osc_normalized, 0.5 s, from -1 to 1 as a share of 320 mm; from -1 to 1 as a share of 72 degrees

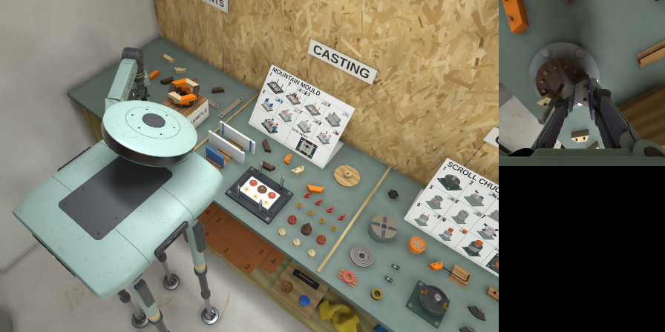R 496 559 73, 0 0 -100, 86 -50 0, 21. Base. Camera -249 -577 1318, 49 33 -81, 61 -79 5

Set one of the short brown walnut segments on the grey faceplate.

[-0.001, 0.002, -0.039, 0.000, 0.000, 0.000, 0.81, 0.000, 0.000, 0.000]
